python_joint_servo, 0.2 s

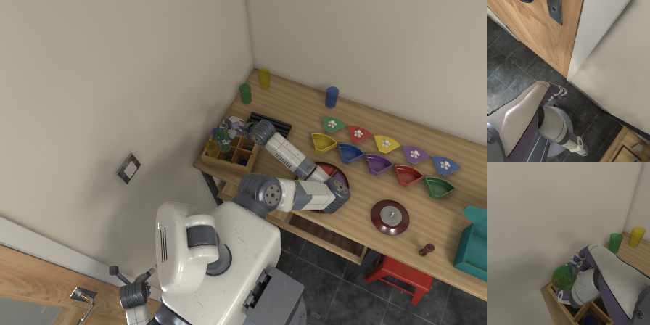R joints -36 31 43 129 52 -53 55, 398 -445 214, 52 48 -71, 68 -73 0, 31, tips 16 15 125, 15 79 125, 7 45 63, -10 43 56, -22 42 51. L joints -6 33 -27 135 22 -91 122, 356 129 96, 12 -71 -70, -34 -69 64, 96, tips 15 12 123, 21 -106 124, 4 -106 125, -13 -107 122, -28 -104 102. Torso joints 850. Base. Camera -182 72 1430, 32 -33 -89, -84 -53 -10
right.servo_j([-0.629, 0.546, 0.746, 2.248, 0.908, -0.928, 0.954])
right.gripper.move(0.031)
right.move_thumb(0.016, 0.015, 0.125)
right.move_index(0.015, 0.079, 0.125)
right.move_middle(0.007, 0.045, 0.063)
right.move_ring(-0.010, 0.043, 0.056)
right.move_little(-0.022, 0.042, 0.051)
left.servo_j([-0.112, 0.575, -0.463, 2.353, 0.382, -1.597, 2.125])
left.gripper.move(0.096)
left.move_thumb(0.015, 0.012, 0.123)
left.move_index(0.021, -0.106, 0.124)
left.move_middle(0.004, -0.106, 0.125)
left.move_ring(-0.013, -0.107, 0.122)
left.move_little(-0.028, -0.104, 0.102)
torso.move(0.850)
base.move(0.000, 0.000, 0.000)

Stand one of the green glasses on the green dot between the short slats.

right.servo_j([-0.629, 0.516, 0.703, 2.209, 0.890, -0.875, 0.913])
right.gripper.move(0.016)
right.move_thumb(0.018, 0.031, 0.122)
right.move_index(0.017, 0.064, 0.123)
right.move_middle(0.007, 0.045, 0.062)
right.move_ring(-0.010, 0.044, 0.055)
